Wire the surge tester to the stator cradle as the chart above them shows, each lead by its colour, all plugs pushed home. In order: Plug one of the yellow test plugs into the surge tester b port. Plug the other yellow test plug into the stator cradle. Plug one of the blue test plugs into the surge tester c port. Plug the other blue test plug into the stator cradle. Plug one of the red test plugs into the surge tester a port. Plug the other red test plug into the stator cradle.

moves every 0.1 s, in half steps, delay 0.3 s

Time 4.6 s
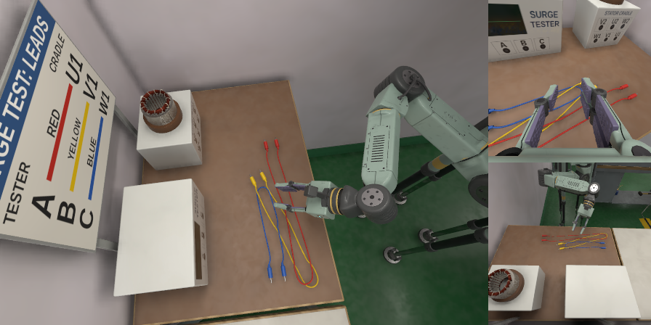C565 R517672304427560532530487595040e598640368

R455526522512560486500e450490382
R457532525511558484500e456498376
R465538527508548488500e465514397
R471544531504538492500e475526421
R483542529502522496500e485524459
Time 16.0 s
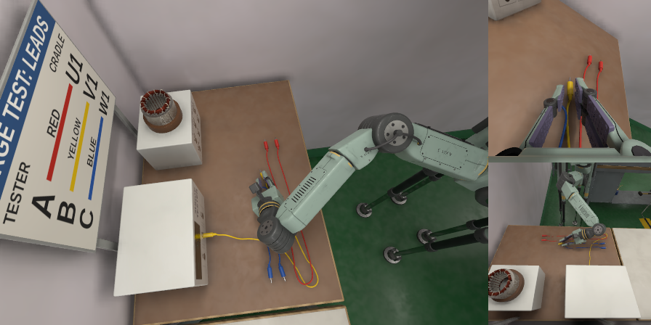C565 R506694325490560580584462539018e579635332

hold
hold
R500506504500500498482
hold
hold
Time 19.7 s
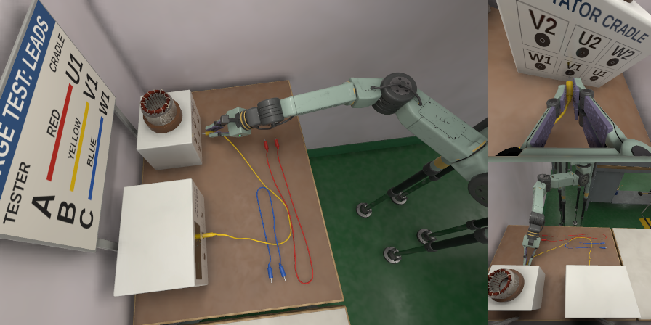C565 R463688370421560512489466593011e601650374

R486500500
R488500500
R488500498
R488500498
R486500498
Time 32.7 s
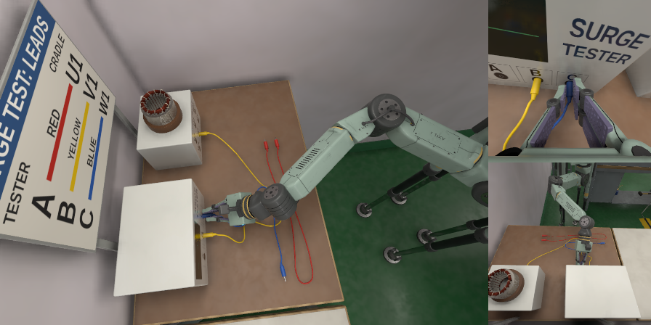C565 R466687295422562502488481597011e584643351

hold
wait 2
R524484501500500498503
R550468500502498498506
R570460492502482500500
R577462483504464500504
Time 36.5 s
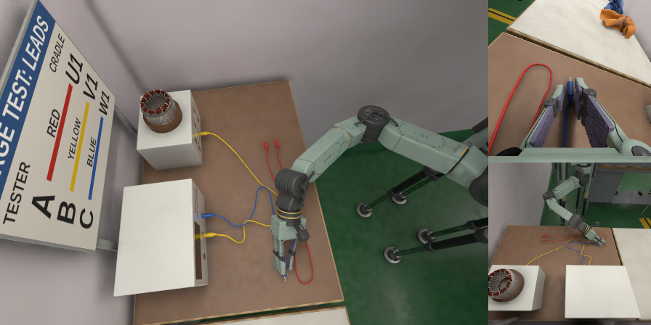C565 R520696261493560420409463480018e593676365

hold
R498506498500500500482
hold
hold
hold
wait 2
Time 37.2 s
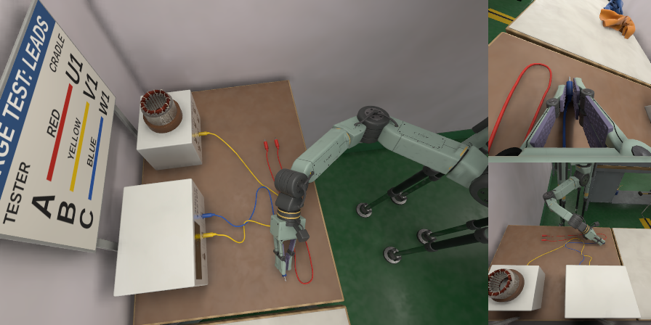C565 R520696261493559420409463480012e593676365

hold
hold
R500484508
R495462522
R484446551500508500500
R477448579500516500500
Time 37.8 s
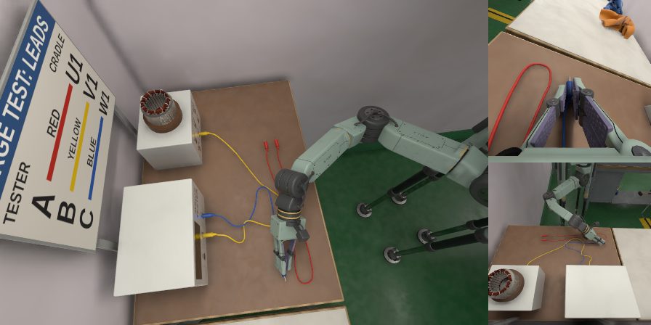C565 R520696261493559420409462480011e593676365

R473460591500530500500
R471474589500540498500
R471484585500548500500
R473490583500550500500
R473492583500552500500
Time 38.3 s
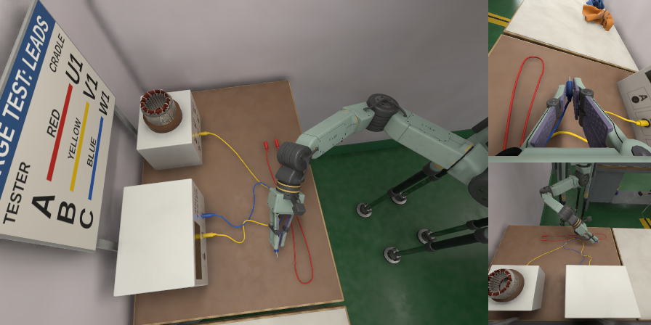C565 R514684279479560422407463496011e599670372

R471492581500552498500
R471496581500552498500e543442525
R469498581500552500500
R467498585500554500500
R469500581500552498500
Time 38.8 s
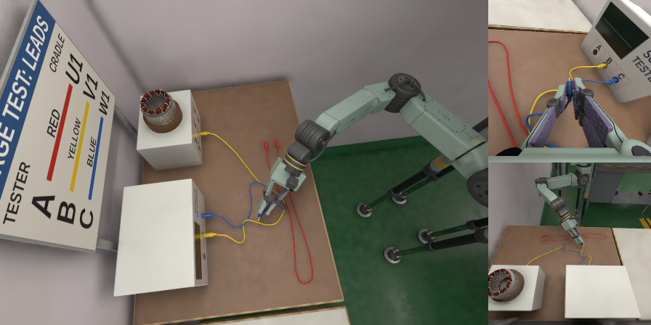C565 R506681301447560440415464539011e613661384

R467504583500552498500
R465504583500552500500
R463506581500554500500
R459506579500554500500
R453508580498552500500
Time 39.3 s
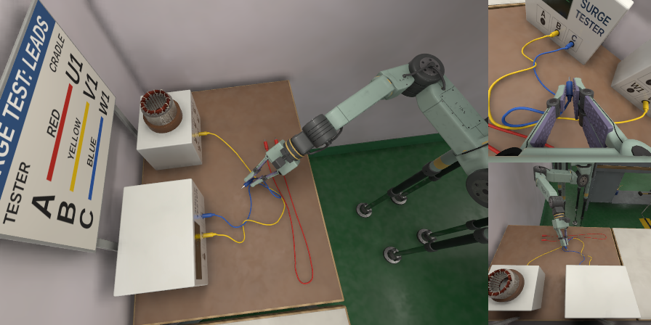C565 R497682324425561472444465575011e621646387

R447512580498546500500
R435516580500536500500
R423518573502522500500
R420520551502510500500
R425516527500504500500
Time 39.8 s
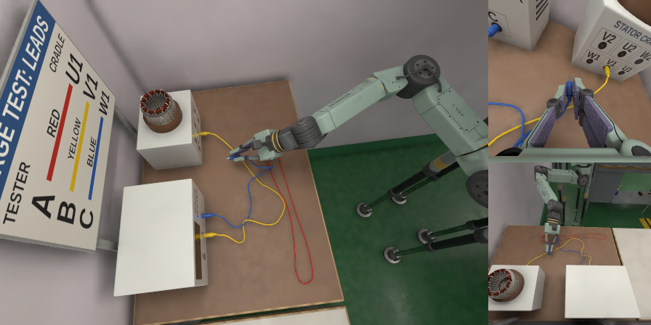C565 R484684345421560506482466592011e615643383

R442512508
R460506501
R480504497
hold
hold
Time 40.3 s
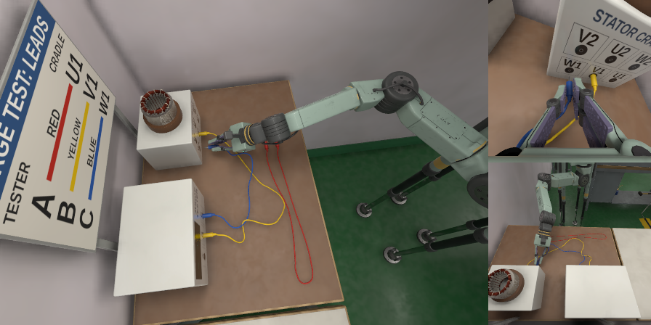C565 R466687355422561513489466593011e601648374

hold
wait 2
R496500498
R492500498
R490500500
R490498500
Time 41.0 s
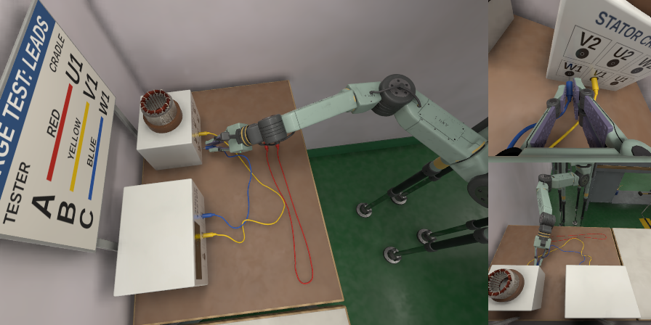C565 R464688355421561513489466593011e599649372

R488498498
R486500498
R486500498
R484500497
R486500496
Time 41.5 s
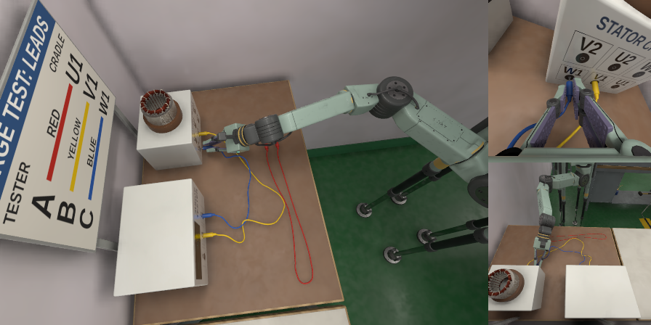C565 R462687355422561513489466593011e597650370

R484500495
hold
R486502498
hold
hold
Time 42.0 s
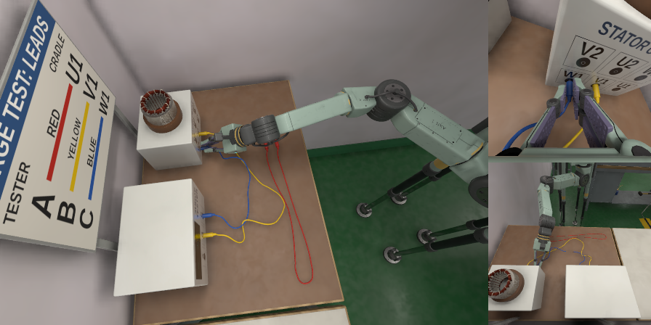C565 R460687354422562513489466593011e595650368

R496500500
R502500500
R504500500
R504500502
R504500502
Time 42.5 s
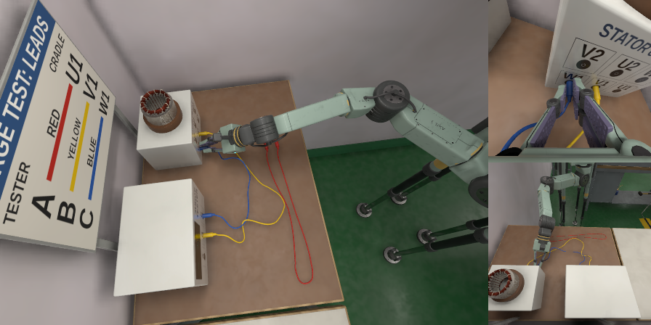C565 R459687354422561513489466593011e595650368

hold
hold
R500500500500500500500
hold
hold
hold
R502500500500500500510
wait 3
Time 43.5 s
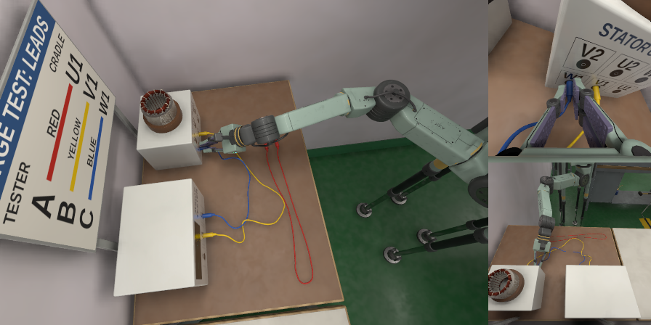C565 R459687354421560512489466593011e595651368

hold
hold
R522484503500500500504
R546468504500504500507
R560460502500522498500
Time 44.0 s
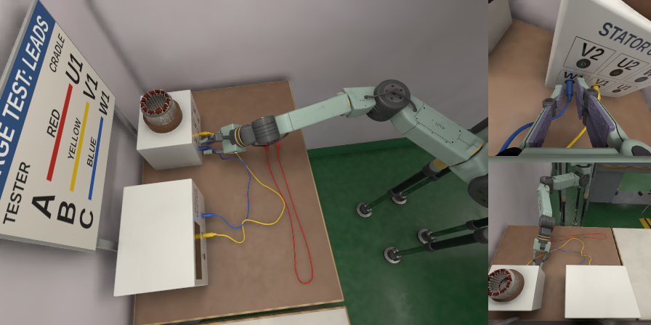C565 R459688354421560512489466593021e596651369

R560466498500542498506
R556474494502556500500
R554480496502564500504
R552484494502566498500
R554488490502566498504
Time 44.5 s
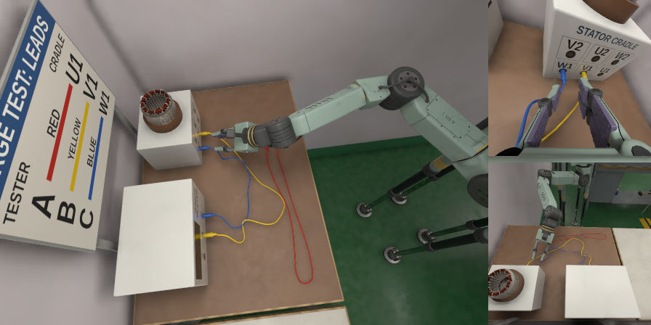C565 R472680355426560529508466594032e601643373

R554496490504564498500
R554500488504566498500
R554508488502566498500
R554514488502566498500
R552520490502566498500
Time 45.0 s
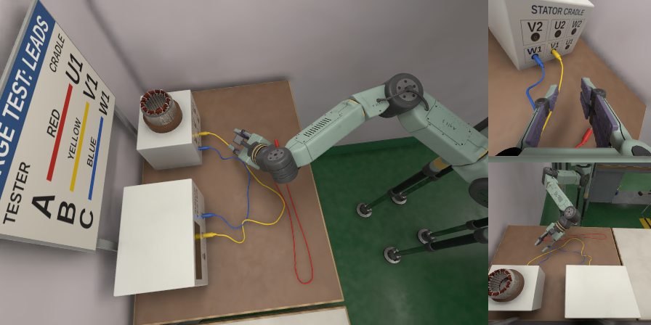C565 R487677353455560567559464572039e593636361

R550528492502562498500e460514433
R546536500500552498500e476498447
R540538505500538498500e487496468
R530536509500522498500e496498488
R518530511e500500504
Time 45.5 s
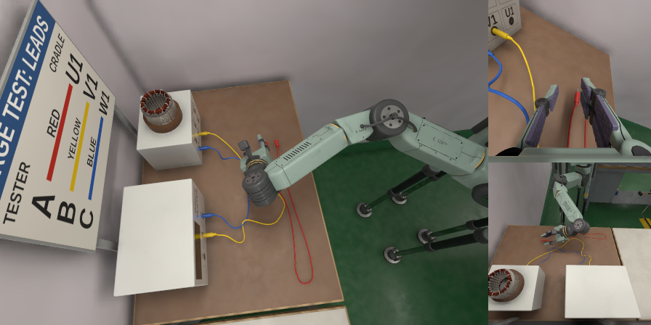C565 R501682351500559581589463528039e582639344

R508516508500502500500
R502506502
hold
R500500500
R500500502500500500488
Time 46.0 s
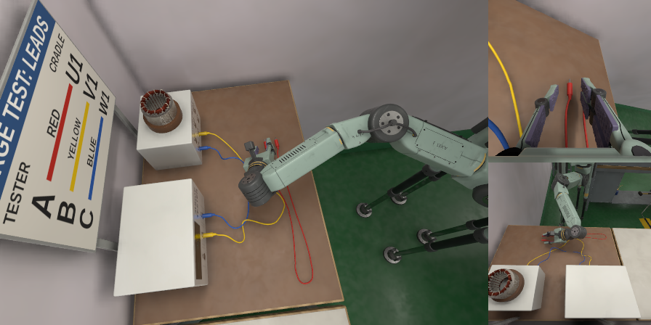C565 R507689353511559580591462515039e581639341

R504506504500498500500
R506514508500498500484
R508520512500498500500
R508522512498498500479
R506520510
R504516510500498500490
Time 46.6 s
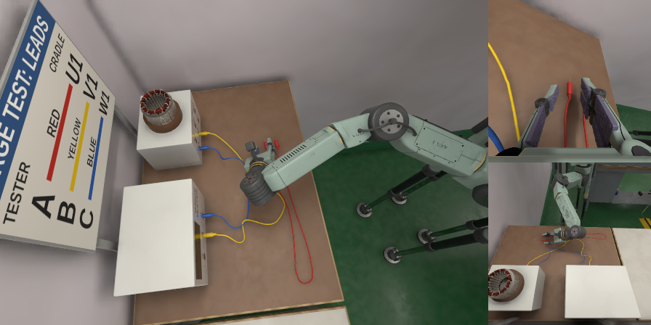C565 R507691354511559580591462516039e581639342

R504512506
R504510504
hold
hold
R500504502500502498483
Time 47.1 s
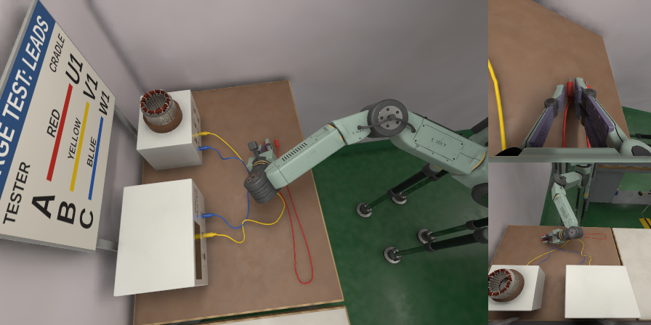C565 R509696357509559580591462517017e583640346

hold
hold
hold
hold
hold
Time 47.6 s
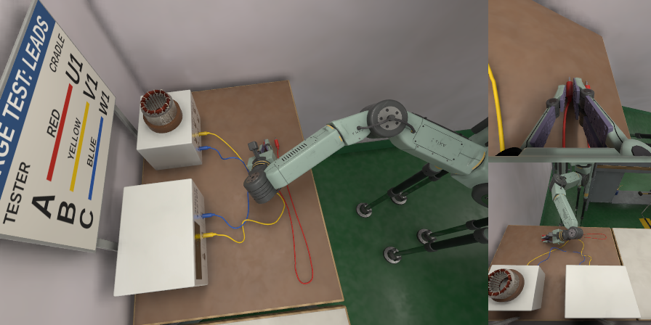C565 R509696357510559580591462516012e582641346

hold
hold
R500482492
R499458480498498502500
R496444450498490502500
R493448424500482504500
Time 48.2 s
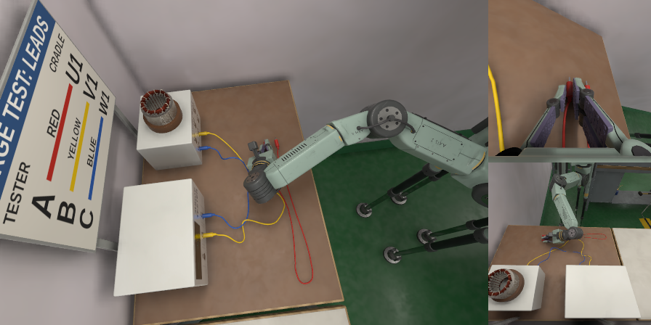C565 R509696357510559580591461516012e582641345

R489460410500468506500
R489474414498458508500
R489482418496452508500
R487488418494450508500
R487492416492448508500
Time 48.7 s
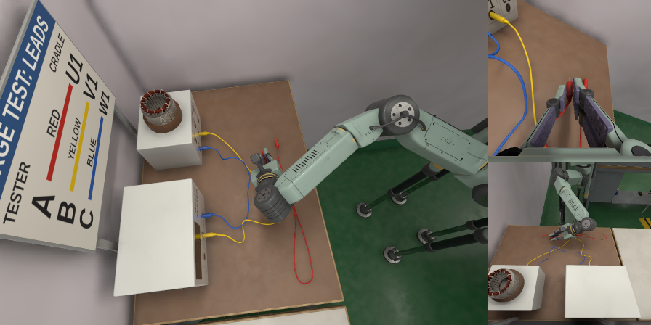C565 R507683339492559580587465534012e584632342

R487496416492448508500e513498524
R485498415492448508500e507518530
R481500417492448506500e503532532
R479502415492448506500e501538530
R479504417490448506500e503532528
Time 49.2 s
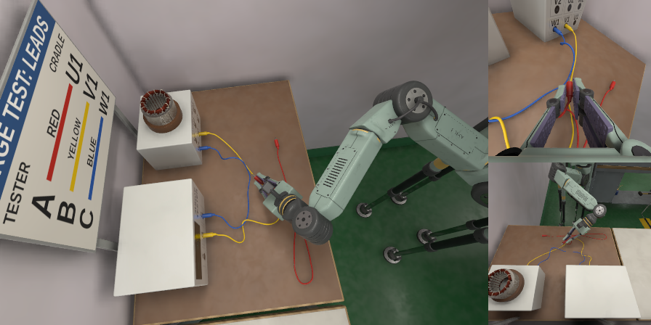C565 R504681316453562563564474573012e588626346

R477506417490448504500
R475506417490448504500
R471510419490450502500
R463512417488452500500
R449516414490462500500
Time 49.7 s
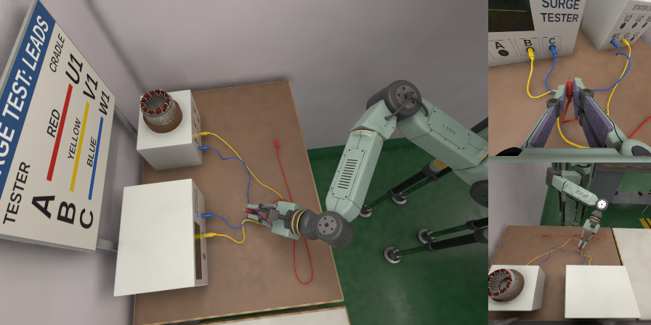C565 R499681293428563528523483596012e589634353

R437520418494474502500
R430520438498486502500
R431518462
R445510482
R460506493498500500500
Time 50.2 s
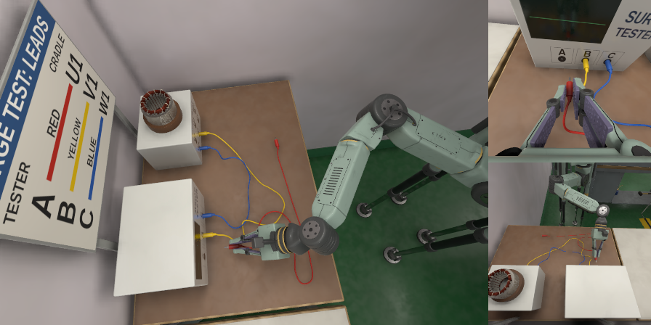C565 R486685270423564498489490599012e584642349

R480502501
R492502502
hold
hold
hold
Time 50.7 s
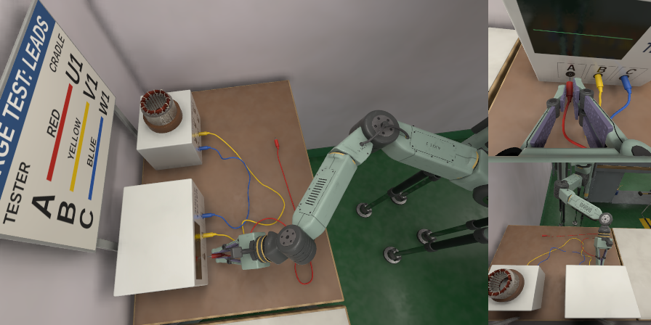C565 R475687266423564496488491599012e578646339

hold
R496500502
R492502502
R490502500
R490500500
R488500500
R486500500
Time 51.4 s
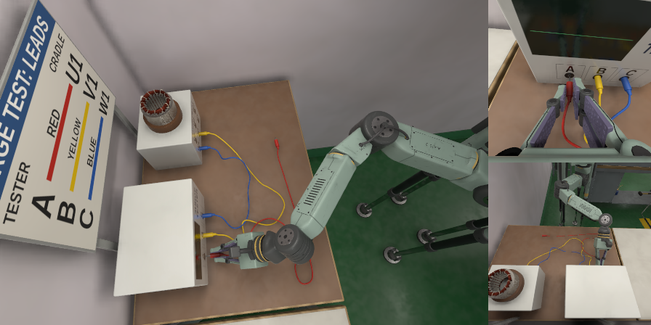C565 R474687267423564496488491599012e578646339

R484500499
R482500499
R484500501
R484500501
R484500501500500504500
